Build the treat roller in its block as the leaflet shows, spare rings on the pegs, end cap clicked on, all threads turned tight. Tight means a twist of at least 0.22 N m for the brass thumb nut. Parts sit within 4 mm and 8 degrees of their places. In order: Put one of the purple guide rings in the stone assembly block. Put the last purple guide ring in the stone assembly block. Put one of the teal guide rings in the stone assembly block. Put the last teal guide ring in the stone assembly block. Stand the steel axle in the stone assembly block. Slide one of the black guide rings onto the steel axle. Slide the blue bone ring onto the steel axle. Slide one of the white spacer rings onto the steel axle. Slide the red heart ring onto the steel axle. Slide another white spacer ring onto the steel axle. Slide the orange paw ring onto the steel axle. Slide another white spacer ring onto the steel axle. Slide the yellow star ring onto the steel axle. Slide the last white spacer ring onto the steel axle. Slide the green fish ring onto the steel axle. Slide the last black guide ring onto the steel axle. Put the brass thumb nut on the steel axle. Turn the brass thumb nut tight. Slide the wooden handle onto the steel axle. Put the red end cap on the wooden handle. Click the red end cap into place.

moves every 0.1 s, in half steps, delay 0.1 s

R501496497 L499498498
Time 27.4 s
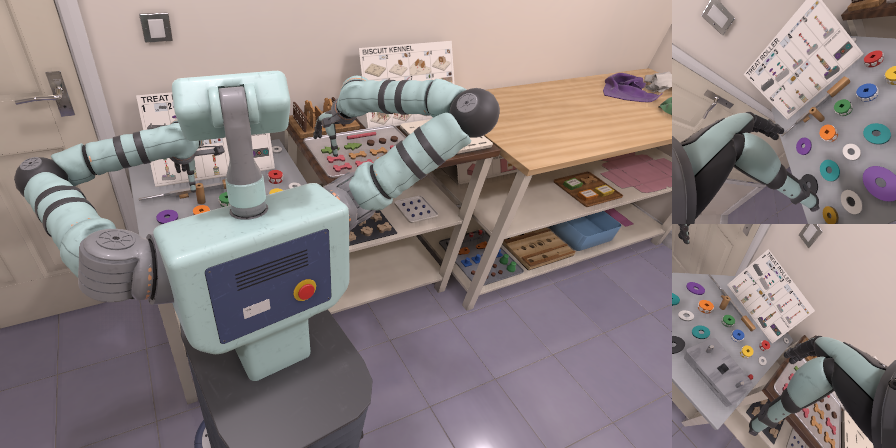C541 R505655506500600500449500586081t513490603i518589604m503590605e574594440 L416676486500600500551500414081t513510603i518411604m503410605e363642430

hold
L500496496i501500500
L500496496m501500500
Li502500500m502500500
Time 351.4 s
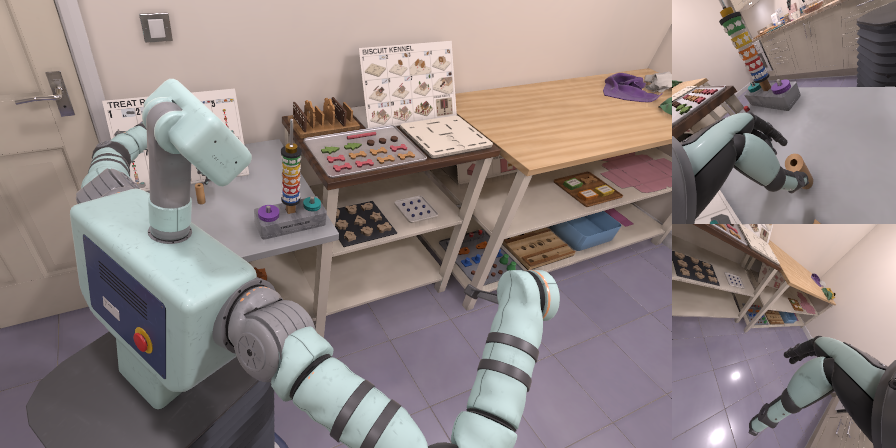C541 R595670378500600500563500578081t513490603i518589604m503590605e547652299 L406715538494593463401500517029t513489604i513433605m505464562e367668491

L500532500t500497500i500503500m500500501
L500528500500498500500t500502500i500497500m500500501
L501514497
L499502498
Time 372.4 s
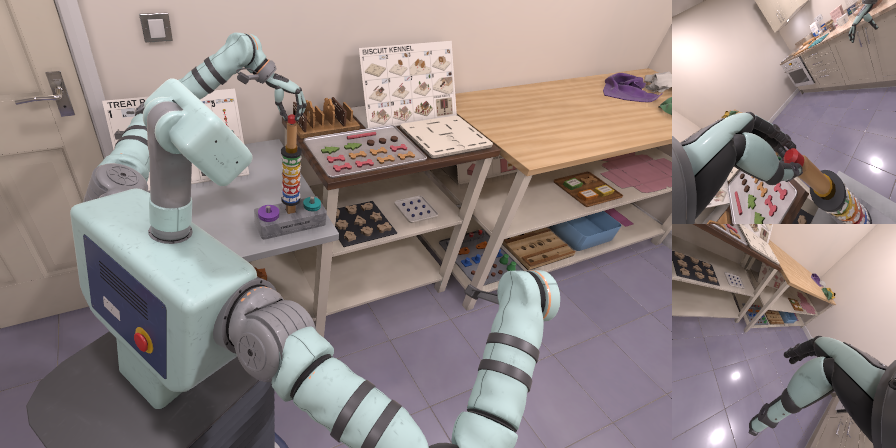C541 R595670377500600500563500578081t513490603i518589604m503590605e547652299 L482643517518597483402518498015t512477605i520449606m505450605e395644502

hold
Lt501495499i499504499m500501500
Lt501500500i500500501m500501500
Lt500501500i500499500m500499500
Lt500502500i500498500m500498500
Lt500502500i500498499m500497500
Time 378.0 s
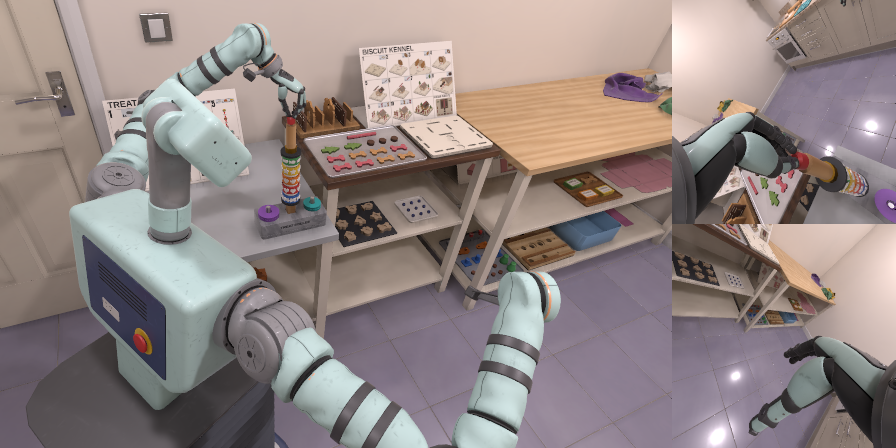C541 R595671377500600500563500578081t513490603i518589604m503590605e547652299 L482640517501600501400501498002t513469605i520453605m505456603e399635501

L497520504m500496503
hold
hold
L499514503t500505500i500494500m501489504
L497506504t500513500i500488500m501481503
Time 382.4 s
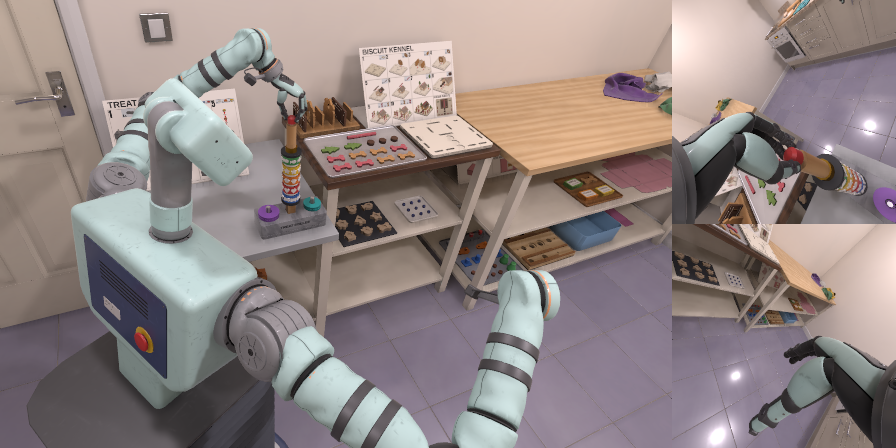C541 R595671378500600500563500578081t513490603i518589604m503590605e547652299 L482643517500600500400500498013t512474604i521448606m504450605e398637501

hold
L496496497t502484495i498510497m501507497
L496500497t500499500i500501500m500501500
Lt500501500i500499500m500499500
L497496499t500501500i500498500m499499500
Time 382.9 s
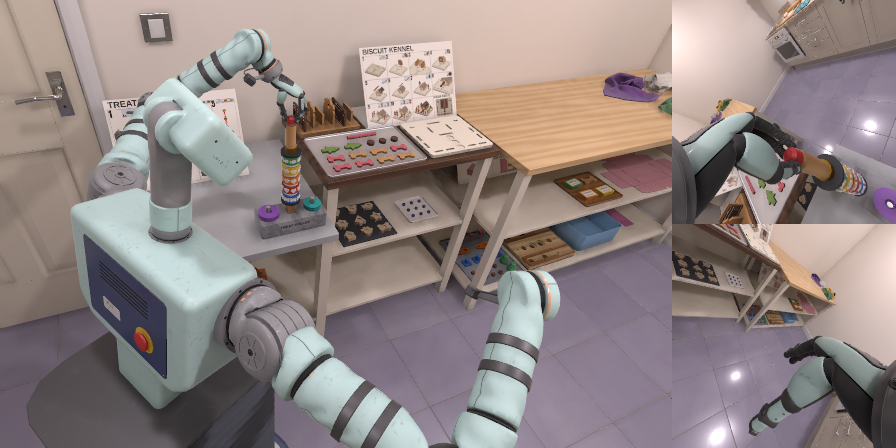C541 R595670377500600500563500578081t513490603i518589604m503590605e547652299 L481643517501600500400501498015t512476605i521447606m504450606e398637501

L497478499t500501499i500498499m500498499
L496458500t500502499i500497499m500498499
L487448501498496496500t500507500i499492500m500491500
L474450503494492494500m501491500
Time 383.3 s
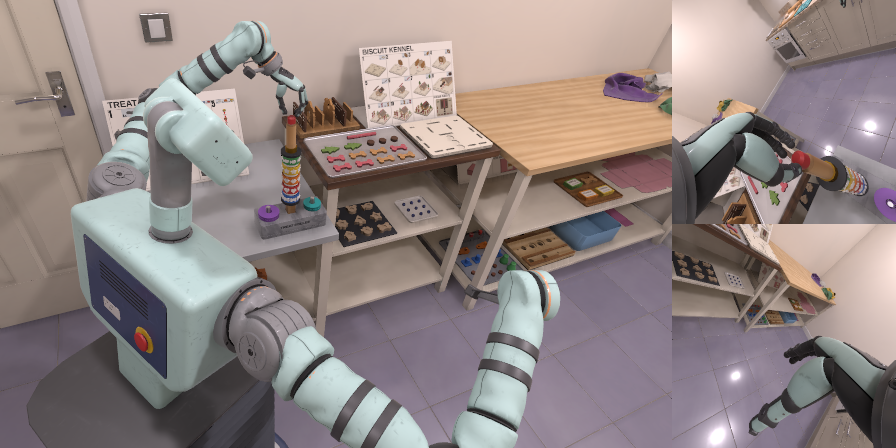C541 R595671378500600500563500578081t513490603i518589604m503590605e547652299 L481637517501600500400501498019t512478604i521445605m504447605e399634501

L449476507488486491500t501505500i499495500
L424508512483480486500
L410524515481476483500
L407526514479474482500m501499500
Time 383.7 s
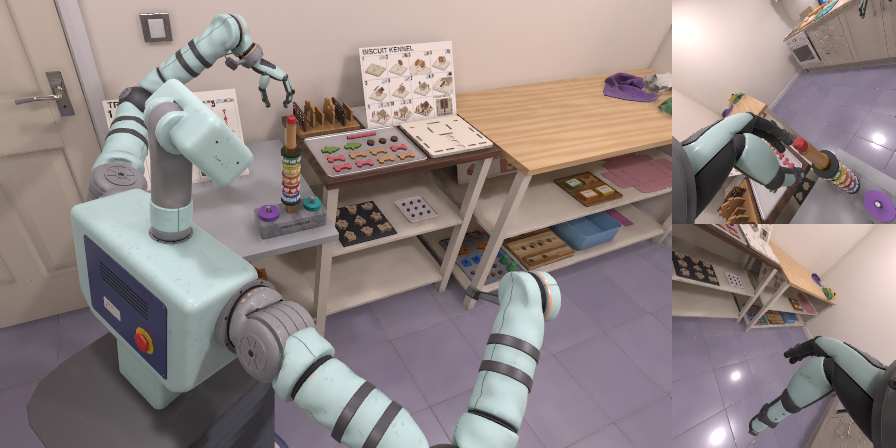C541 R595671377500600500563500578081t513490603i518589604m503590605e547652299 L469635518510599491402509485032t513484604i520438605m505439605e388634500

L409526513477474483500t500499500
L411526512479474482500
L411526512479474482500
L411526512480476484500e401460427
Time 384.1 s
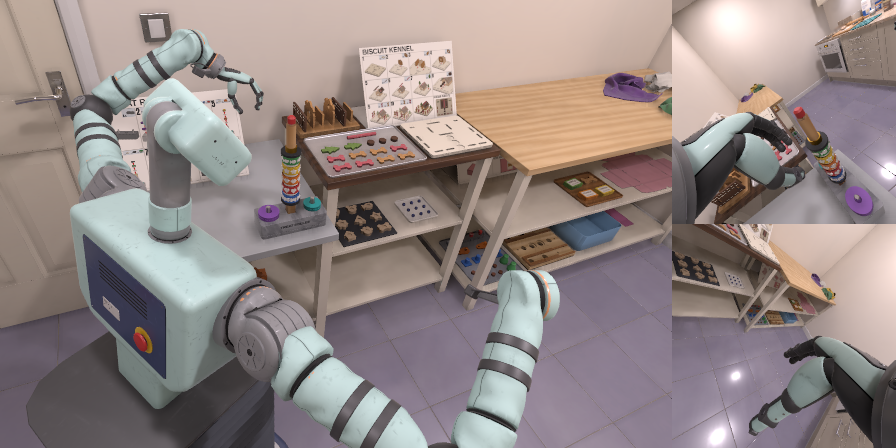C541 R595670378500600500563500578081t513490603i518589604m503590605e547652299 L450641521528594480409519463032t513483604i520438605m506438605e363637492

L430522509482482487500e432444435
L453516505486486492500e461484462
L459516504490488494500e472538486
L455516506489488492500e472562490
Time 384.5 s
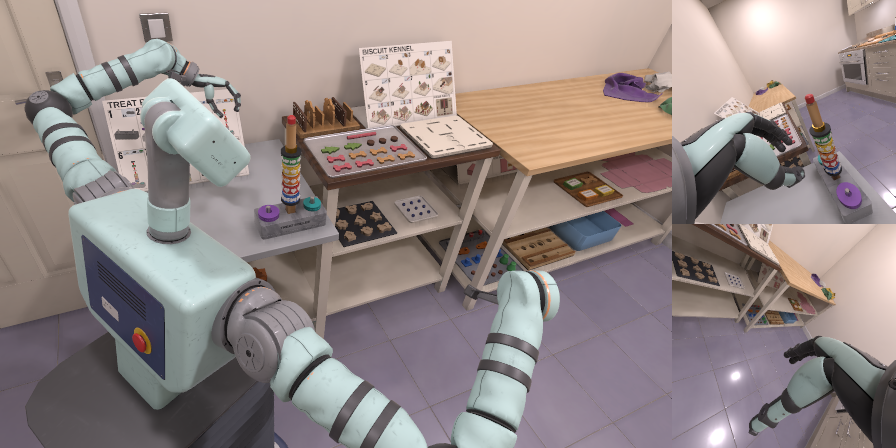C541 R595670377500600500563500578081t513490603i518589604m503590605e547652299 L438645522539588474417522449032t513483604i520438605m506438605e347630479

L440518508487484489500
L421522509482478485500
L409526509480476484500
L409528509480476484500
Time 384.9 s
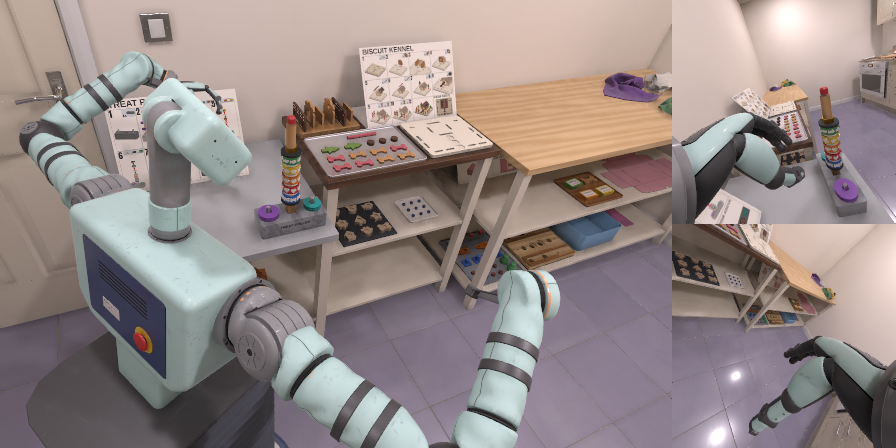C541 R595670378500600500563500578081t513490603i518589604m503590605e547652299 L424650524552580471427524435032t513483604i520438605m506438605e339647474

L412528510480474484500
L413528511477474483500
L413528511477476483500
L414528509479476482500
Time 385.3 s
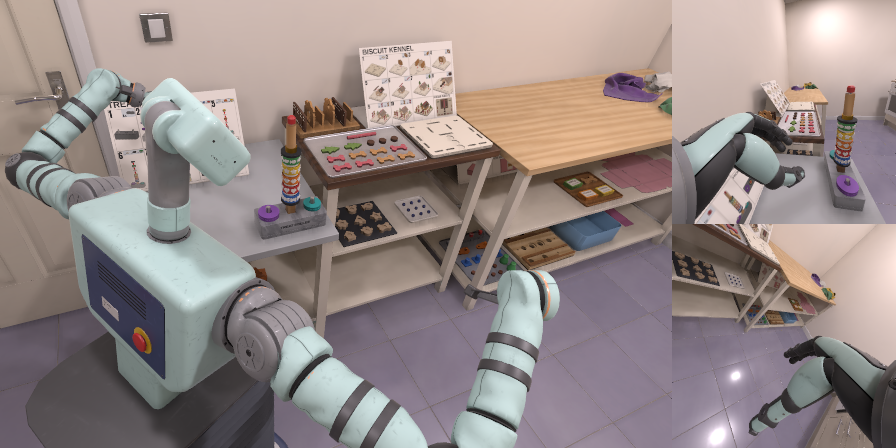C541 R595670377500600500563500578081t513490603i518589604m503590605e547652299 L404656527568567471445521419032t513483604i520438605m506438605e332662463

L414530509480476484500
L414528509480476484500
L414528510479474482500
L414528510479474482500
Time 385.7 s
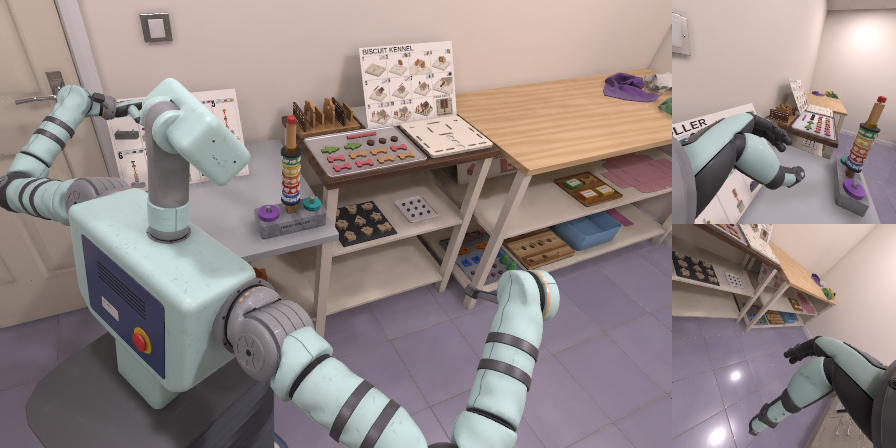C541 R595670378500600500563500578081t513490603i518589604m503590605e547652299 L385662529582553476464514408032t513483604i520438605m506438605e328670452

L417530511480476484500
L420532512480476484500
L421536514479474482500
L423538517479474482500e503520485
